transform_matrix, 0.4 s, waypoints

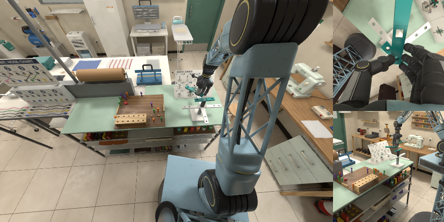R 685 59 1195, 0 1 -100, 85 -53 0, 17, tips 0 5 166, 30 45 179, 0 45 179, -30 42 179. Base. Camera 12 216 1847, 58 10 -81, 16 -99 0
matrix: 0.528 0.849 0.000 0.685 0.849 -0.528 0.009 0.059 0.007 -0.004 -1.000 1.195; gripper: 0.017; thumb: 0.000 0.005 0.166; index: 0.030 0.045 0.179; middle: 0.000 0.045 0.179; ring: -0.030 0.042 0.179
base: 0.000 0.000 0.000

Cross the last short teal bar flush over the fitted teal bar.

matrix: 0.793 0.609 0.002 0.666 0.609 -0.793 0.007 0.021 0.006 -0.004 -1.000 1.188; gripper: 0.002; thumb: 0.000 0.017 0.157; index: 0.030 0.040 0.178; middle: 0.000 0.035 0.178; ring: -0.030 0.033 0.178
